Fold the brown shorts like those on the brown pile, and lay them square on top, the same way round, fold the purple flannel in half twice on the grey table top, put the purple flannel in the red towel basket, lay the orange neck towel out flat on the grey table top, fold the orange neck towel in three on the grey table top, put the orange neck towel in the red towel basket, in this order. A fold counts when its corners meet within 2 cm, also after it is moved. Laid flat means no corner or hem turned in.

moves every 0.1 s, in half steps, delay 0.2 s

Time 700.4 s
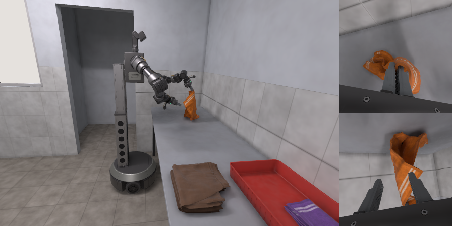C518 R530603641572544554437507577049e486543546 L569574678554582518481533407003e489553720

R498492539516530507500
R498494541516530507500
R498496541518532507500e465602579
R498496541518532507500e448608584
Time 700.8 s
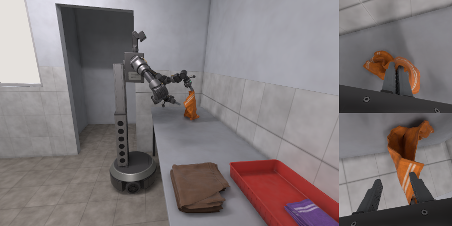C518 R530601649579543544453495588052e487557557 L569574678554582518481533407003e488553720

R498496539517532505500e437606592
R500496541517530505500e430600600
R500498541515530505500e410598608
R502500540515530505507e395592617
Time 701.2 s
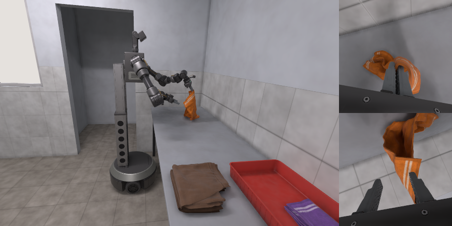C518 R529600657585542532473483595052e479576572 L569574678554582518481533407003e488553720

R502500540515532505500e391578628
R504498540515532505500e401558636
R517498542509534502500e422538648 L498498500
R533500544504534501500e445520654
